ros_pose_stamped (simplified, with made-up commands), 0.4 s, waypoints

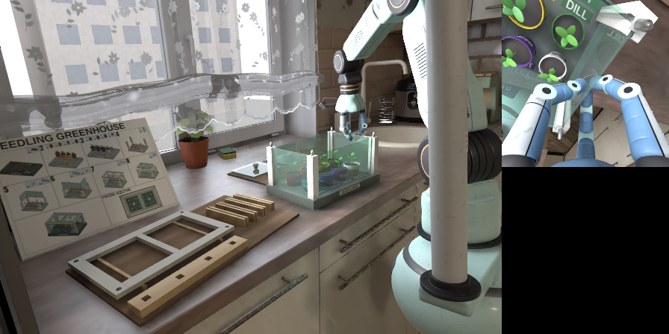R 385 -240 143, 0 -9 -100, -9 -99 9, 5, tips 0 -6 145, 11 8 146, -10 8 147. Base. Camera -236 773 397, 72 -63 -28, -67 -74 -7
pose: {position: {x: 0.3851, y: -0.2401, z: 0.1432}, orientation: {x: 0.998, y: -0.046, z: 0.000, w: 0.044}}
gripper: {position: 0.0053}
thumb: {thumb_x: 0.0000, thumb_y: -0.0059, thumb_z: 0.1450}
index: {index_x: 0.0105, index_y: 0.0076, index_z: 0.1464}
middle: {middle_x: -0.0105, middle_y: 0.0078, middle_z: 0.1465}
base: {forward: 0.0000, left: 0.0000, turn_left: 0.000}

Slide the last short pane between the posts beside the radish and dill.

pose: {position: {x: 0.3848, y: -0.2399, z: 0.1423}, orientation: {x: 0.998, y: -0.046, z: 0.000, w: 0.043}}
gripper: {position: 0.0056}
thumb: {thumb_x: 0.0000, thumb_y: -0.0068, thumb_z: 0.1450}
index: {index_x: 0.0114, index_y: 0.0078, index_z: 0.1469}
middle: {middle_x: -0.0114, middle_y: 0.0081, middle_z: 0.1465}
